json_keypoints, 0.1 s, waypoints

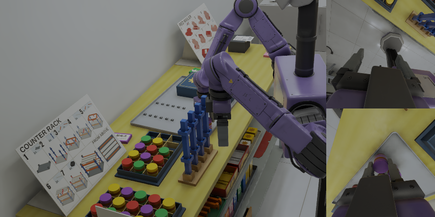R 406 -237 58, 0 -1 -100, 88 47 -1, 42. L 333 302 347, 0 0 -100, -1 -100 0, 94. Base. Camera 327 1344 1035, 15 -86 -49, -99 -11 -11
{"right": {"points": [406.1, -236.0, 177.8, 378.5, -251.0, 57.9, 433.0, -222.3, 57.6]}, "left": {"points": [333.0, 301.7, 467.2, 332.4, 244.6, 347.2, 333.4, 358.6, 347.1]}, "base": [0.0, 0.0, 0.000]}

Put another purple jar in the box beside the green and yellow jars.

{"right": {"points": [439.8, -198.7, 235.8, 417.1, -210.6, 115.8, 462.6, -186.3, 115.8]}, "left": {"points": [332.2, 301.5, 467.6, 332.2, 244.5, 347.6, 332.2, 358.5, 347.6]}}
